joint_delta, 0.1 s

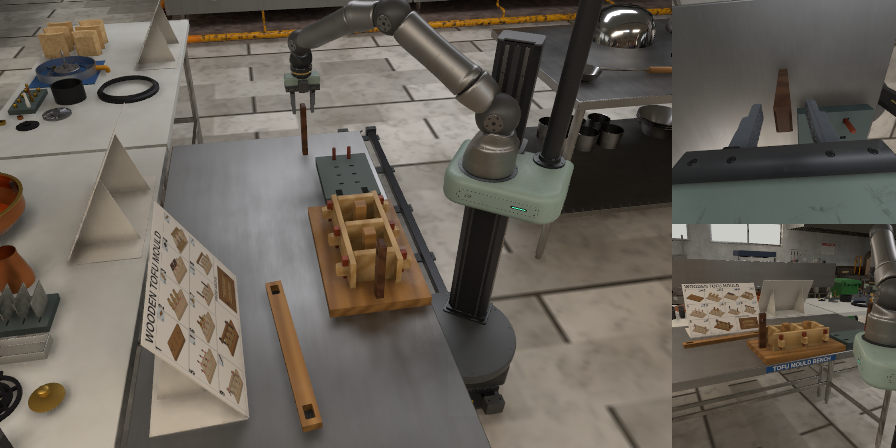R joints 87 49 -15 71 13 61 40, -27 -638 168, 0 0 -100, -60 80 0, 50. Torso joints 582. Base. Camera 1421 211 969, -71 -36 -61, -45 90 -1

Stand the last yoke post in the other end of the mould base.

R500514502508504478497500 B500500500
